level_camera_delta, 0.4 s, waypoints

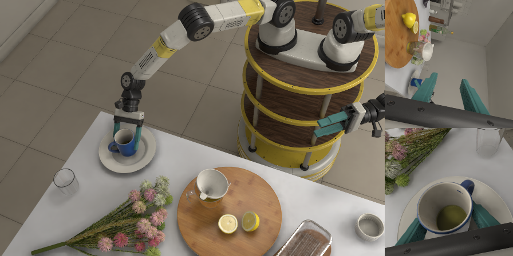R -354 1386 893, -18 70 -69, -97 0 25, 77. L 360 1149 781, -95 0 -32, 0 -100 0, 50. Camera 1437, -5 82 57, 100 6 0

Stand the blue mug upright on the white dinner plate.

R500500500500500500533 L500500500499500500500
